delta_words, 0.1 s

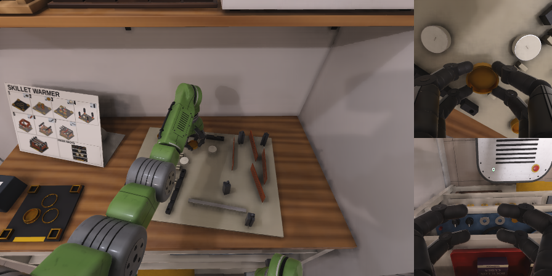R 190 824 62, 0 100 0, -100 0 0, 34, tips 19 -25 130, 18 25 131, -18 25 131, -18 -25 130. L -61 653 538, 1 100 0, -86 1 -51, 23, tips 19 18 146, 18 -21 146, -18 -21 146, -18 20 146. Base. Head 0 49. Camera 1591, 0 75 66, 100 0 0

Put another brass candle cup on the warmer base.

R right 0t500500500i500500500m500500500r500500500 L up 11 tipaway 0 close 15t499489496i500515495m500516494r500486495 B500500500 E499500
